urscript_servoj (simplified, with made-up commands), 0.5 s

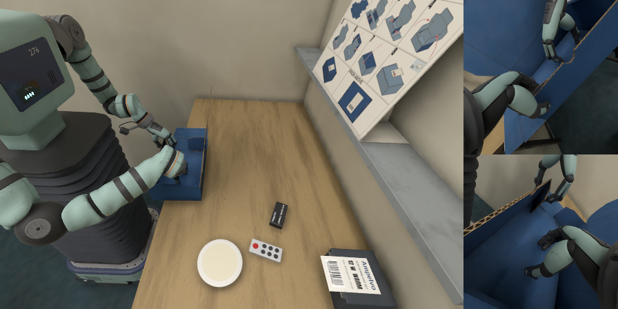R joints 38 24 -38 86 88 -85 -22, 442 -46 816, 0 -3 -100, 5 100 -3, 49, tips 12 9 105, 18 71 106, 3 69 105. L joints 10 13 -39 124 25 -112 76, 360 74 850, 0 0 -100, -100 5 0, 16, tips 14 -29 102, 17 -56 104, 4 -60 104. Torso joints 287. Base. Camera 618 -539 1405, 1 73 -68, 100 2 3
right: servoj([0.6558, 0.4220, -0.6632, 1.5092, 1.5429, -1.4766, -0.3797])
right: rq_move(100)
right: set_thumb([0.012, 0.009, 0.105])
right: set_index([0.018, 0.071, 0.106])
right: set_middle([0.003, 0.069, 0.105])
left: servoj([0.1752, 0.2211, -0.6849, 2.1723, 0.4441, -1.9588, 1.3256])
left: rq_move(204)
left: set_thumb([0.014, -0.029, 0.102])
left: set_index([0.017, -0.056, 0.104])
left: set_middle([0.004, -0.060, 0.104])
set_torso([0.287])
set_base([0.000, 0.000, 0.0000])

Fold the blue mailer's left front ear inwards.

right: servoj([0.6583, 0.4167, -0.6752, 1.4850, 1.5264, -1.4817, -0.3794])
right: rq_move(102)
right: set_index([0.017, 0.066, 0.106])
right: set_middle([0.004, 0.072, 0.107])
left: servoj([0.1874, 0.2506, -0.6875, 2.1832, 0.4852, -1.9222, 1.2772])
left: rq_move(255)
left: set_thumb([0.016, -0.050, 0.094])
left: set_index([0.017, -0.040, 0.100])
left: set_middle([0.004, -0.046, 0.102])
set_base([0.000, 0.000, -0.0002])
